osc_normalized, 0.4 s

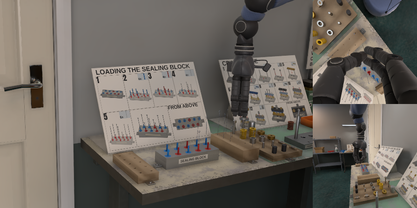R 609 -159 172, -5 9 -99, -23 97 10, 0, tips 0 -6 176, 15 7 178, -15 6 178. Base. Camera 167 1181 559, 47 -84 -26, -87 -50 3

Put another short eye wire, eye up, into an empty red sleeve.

[0.466, 0.264, 0.085, 0.000, 0.000, 0.000, 1.00, 0.000, 0.000, 0.000, 0.000, 0.000, 0.000, 0.000, 0.000, 0.000, 0.000, 0.000, 0.000]
